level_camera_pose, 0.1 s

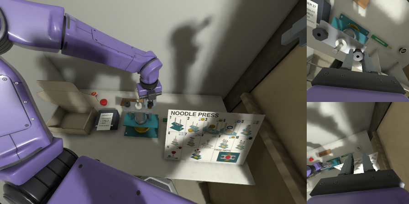R 336 118 283, 12 87 49, 97 0 -23, 28. L -18 435 330, -1 100 0, 96 1 28, 29. Base. Camera 692, 0 79 62, 100 0 0
R584529321512587549597500477028 L496609333499600500596501528029 B500500500

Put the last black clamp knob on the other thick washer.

L496610333499600500596501528000
